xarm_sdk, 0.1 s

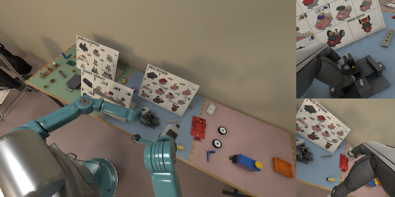R 516 -252 421, 0 0 -100, 100 0 0, 96, tips 15 -12 123, 21 106 124, 4 106 125. L 680 -69 46, 9 -38 -92, -96 -28 2, 7, tips 15 -31 124, 15 -61 126, 6 -44 64. Base. Camera 347 -243 949, 44 28 -86, 65 -75 9
right.set_servo_cartesian([516.1, -252.1, 421.0, -180.0, 0.0, 90.0])
right.set_gripper_position(850)
right.move_thumb(15.0, -12.0, 123.1)
right.move_index(21.2, 105.6, 124.2)
right.move_middle(4.0, 106.2, 125.3)
left.set_servo_cartesian([679.8, -68.5, 46.1, 178.8, -22.7, -73.1])
left.set_gripper_position(61)
left.move_thumb(15.3, -31.0, 124.4)
left.move_index(15.3, -61.3, 126.0)
left.move_middle(6.4, -44.3, 64.2)
base.move(0.0, 0.0, 0.0)

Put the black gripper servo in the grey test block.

right.set_servo_cartesian([516.0, -252.2, 421.0, -180.0, 0.0, 90.0])
right.move_thumb(15.0, -11.9, 123.1)
left.set_servo_cartesian([679.8, -68.5, 40.1, 178.8, -22.7, -73.1])
left.set_gripper_position(0)
left.move_thumb(15.8, -38.2, 122.8)
left.move_index(16.5, -53.1, 123.7)
left.move_middle(6.3, -44.3, 64.0)
base.move(0.0, 0.2, 0.0)
